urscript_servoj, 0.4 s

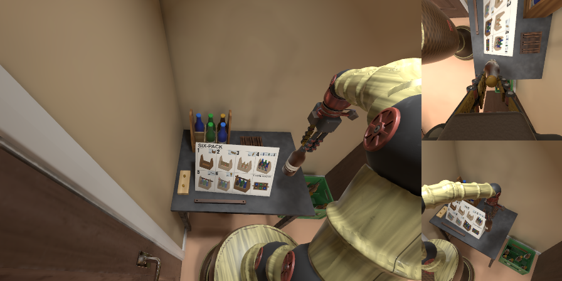R joints 37 -8 29 99 0 61 -115, 404 -280 1177, -1 0 -100, 98 -20 -2, 29. Torso joints 280. Base. Camera 49 174 1764, 60 -11 -79, -18 -98 0
servoj([0.6423, -0.1366, 0.4993, 1.7314, -0.0045, 1.0589, -2.0059])
rq_move(200)
set_torso([0.280])
set_base([0.000, 0.000, 0.0000])

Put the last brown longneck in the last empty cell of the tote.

servoj([0.4877, -0.1741, 0.4254, 1.6916, 0.0039, 1.2051, -1.8561])
rq_move(255)
